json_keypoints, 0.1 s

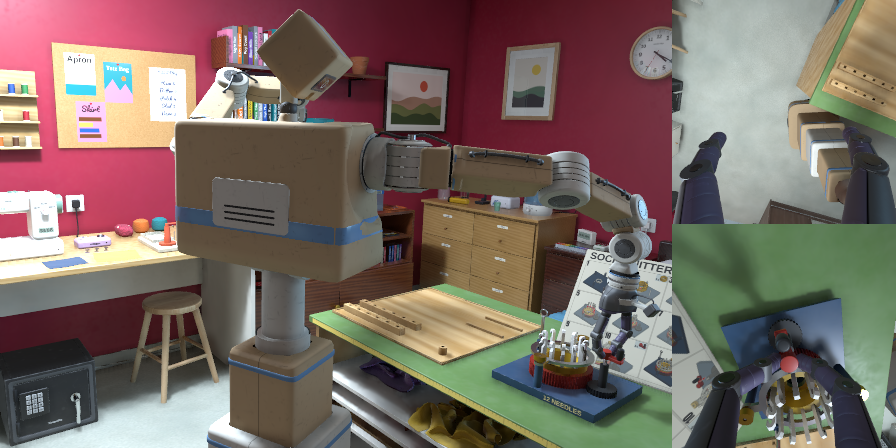R 289 -660 898, 0 7 -100, -78 62 4, 12, tips 0 -9 145, 0 19 147. L 455 279 1163, 0 0 -100, 0 -100 0, 126, tips 0 75 146, 0 -74 147. Base. Camera -990 -686 1380, 86 48 -19, 49 -87 2
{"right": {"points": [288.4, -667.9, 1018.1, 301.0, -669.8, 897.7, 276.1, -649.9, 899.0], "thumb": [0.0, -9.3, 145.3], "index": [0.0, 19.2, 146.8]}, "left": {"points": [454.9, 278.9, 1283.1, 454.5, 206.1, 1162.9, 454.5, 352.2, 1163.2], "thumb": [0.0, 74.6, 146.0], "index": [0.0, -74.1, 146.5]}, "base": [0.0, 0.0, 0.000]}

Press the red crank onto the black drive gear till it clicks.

{"right": {"points": [288.6, -668.4, 1015.2, 296.1, -666.7, 895.0, 280.5, -654.2, 895.9], "thumb": [0.0, 11.4, 134.5], "index": [0.0, -16.9, 127.7]}, "left": {"points": [454.2, 279.3, 1283.3, 454.0, 206.4, 1163.2, 454.0, 352.5, 1163.4]}, "base": [-0.1, -0.2, 0.000]}
